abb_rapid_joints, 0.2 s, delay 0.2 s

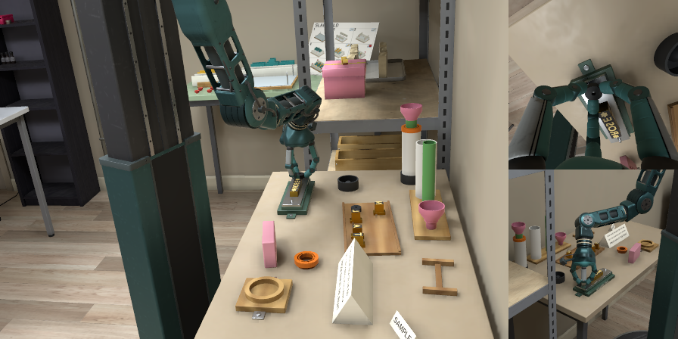R joints -90 15 71 37 -70 110, 22 410 45, 1 -1 -100, 88 -48 1, 20, tips 0 -19 151, 16 9 151, -15 9 151. Torso joints 816. Base. Camera 850 -805 647, -59 72 -36, 79 60 -10
MoveAbsJ [-89.6,14.8,71.2,36.8,-69.5,110.4], vmax, fine, tool0;
g_MoveTo 19.9;
Set_thumb [0.0,-18.6,151.1];
Set_index [16.4,9.5,151.1];
Set_middle [-14.9,8.6,150.8];
Set_torso [816.4];
Set_base [0.0,0.0,0.0];

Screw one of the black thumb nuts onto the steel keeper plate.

MoveAbsJ [-96.3,8.7,79.4,9.0,-49.2,165.5], vmax, fine, tool0;
g_MoveTo 4.9;
Set_thumb [0.0,-6.7,145.9];
Set_index [-0.3,0.1,142.1];
Set_middle [0.1,-0.4,142.8];
